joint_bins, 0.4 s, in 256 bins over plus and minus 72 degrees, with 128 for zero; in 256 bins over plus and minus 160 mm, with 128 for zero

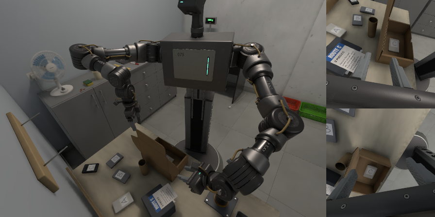R joints 107 44 -115 136 -68 0 -108, 380 -260 237, -2 7 -100, -95 -30 0, 102. L joints 71 21 -78 58 -70 36 17, 568 71 192, -28 -77 -57, -94 33 0, 40. Torso joints 798. Base. Camera 907 176 831, -71 -35 -62, -37 92 -10

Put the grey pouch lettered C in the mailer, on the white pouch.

130 149 123 119 131 126 165 238 128 128 128 128 128 128 128 94 128 128 128 128
